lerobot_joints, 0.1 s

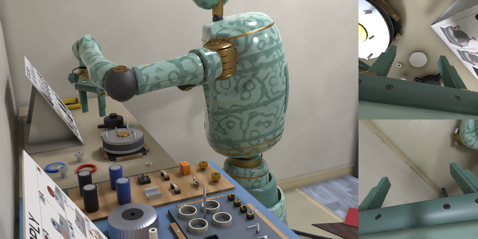R joints 57 22 123 126 83 131 -22, 34 -523 753, -2 -1 -100, 0 100 -1, 110. L joints 95 42 -74 101 133 -128 -15, 520 210 940, 0 0 -100, 88 -48 0, 76. Torso joints 236. Base. Camera 41 1409 1328, 14 -94 -32, -99 -14 -3
{"right_j1.pos": 57.3, "right_j2.pos": 21.7, "right_j3.pos": 122.7, "right_j4.pos": 126.2, "right_j5.pos": 83.1, "right_j6.pos": 130.7, "right_j7.pos": -22.2, "right_grip.pos": 100, "left_j1.pos": 94.9, "left_j2.pos": 42.5, "left_j3.pos": -73.5, "left_j4.pos": 101.3, "left_j5.pos": 132.6, "left_j6.pos": -128.1, "left_j7.pos": -15.2, "left_grip.pos": 69, "t1.pos": 236.4, "forward.pos": 0.0, "left.pos": 0.0, "turn_left.pos": 0.0}

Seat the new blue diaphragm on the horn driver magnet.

{"right_j1.pos": 57.3, "right_j2.pos": 21.6, "right_j3.pos": 122.7, "right_j4.pos": 126.0, "right_j5.pos": 83.2, "right_j6.pos": 130.7, "right_j7.pos": -21.9, "right_grip.pos": 100, "left_j1.pos": 95.0, "left_j2.pos": 42.2, "left_j3.pos": -73.7, "left_j4.pos": 101.1, "left_j5.pos": 132.6, "left_j6.pos": -128.2, "left_j7.pos": -15.0, "left_grip.pos": 69, "t1.pos": 236.4, "forward.pos": -19.5, "left.pos": 6.1, "turn_left.pos": 4.6}
